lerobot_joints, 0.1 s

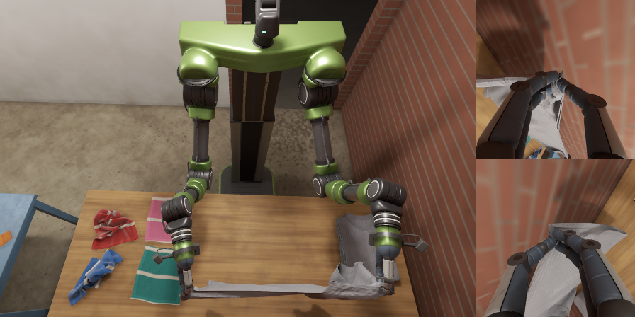R joints 7 33 114 26 -60 152, 751 -239 1445, 79 5 -62, -56 -36 -74, 0, tips 0 -7 146, 12 4 147, -12 5 148. L joints 12 47 113 31 -66 149, 752 287 1579, 86 0 -51, 46 -42 78, 0, tips 0 9 146, 12 -4 147, -12 -4 147. Torso joints 814. Base. Camera 752 -91 2293, -46 1 -89, 1 100 0
{"right_j1.pos": 6.8, "right_j2.pos": 33.3, "right_j3.pos": 114.1, "right_j4.pos": 26.0, "right_j5.pos": -59.6, "right_j6.pos": 151.6, "right_grip.pos": 0, "right_thumb_x.pos": 0.0, "right_thumb_y.pos": -6.8, "right_thumb_z.pos": 146.0, "right_index_x.pos": 11.5, "right_index_y.pos": 3.7, "right_index_z.pos": 147.1, "right_middle_x.pos": -11.5, "right_middle_y.pos": 5.1, "right_middle_z.pos": 147.9, "left_j1.pos": 12.2, "left_j2.pos": 47.3, "left_j3.pos": 113.1, "left_j4.pos": 30.8, "left_j5.pos": -66.4, "left_j6.pos": 148.8, "left_grip.pos": 0, "left_thumb_x.pos": 0.0, "left_thumb_y.pos": 9.2, "left_thumb_z.pos": 145.8, "left_index_x.pos": 11.5, "left_index_y.pos": -3.9, "left_index_z.pos": 147.1, "left_middle_x.pos": -11.5, "left_middle_y.pos": -4.3, "left_middle_z.pos": 147.3, "t1.pos": 814.1, "forward.pos": 0.0, "left.pos": 0.0, "turn_left.pos": 0.0}

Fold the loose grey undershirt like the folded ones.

{"right_j1.pos": 5.8, "right_j2.pos": 37.1, "right_j3.pos": 106.7, "right_j4.pos": 25.5, "right_j5.pos": -57.1, "right_j6.pos": 151.0, "right_grip.pos": 0, "right_thumb_x.pos": 0.0, "right_thumb_y.pos": 21.8, "right_thumb_z.pos": 128.3, "right_index_x.pos": 11.5, "right_index_y.pos": -18.8, "right_index_z.pos": 134.7, "right_middle_x.pos": -11.5, "right_middle_y.pos": -20.1, "right_middle_z.pos": 134.0, "left_j1.pos": 11.7, "left_j2.pos": 50.1, "left_j3.pos": 105.8, "left_j4.pos": 30.6, "left_j5.pos": -63.2, "left_j6.pos": 146.9, "left_grip.pos": 0, "left_thumb_x.pos": 0.0, "left_thumb_y.pos": -20.1, "left_thumb_z.pos": 128.1, "left_index_x.pos": 11.5, "left_index_y.pos": 18.5, "left_index_z.pos": 134.6, "left_middle_x.pos": -11.5, "left_middle_y.pos": 18.8, "left_middle_z.pos": 133.8, "t1.pos": 814.2, "forward.pos": 0.0, "left.pos": 0.1, "turn_left.pos": 0.0}
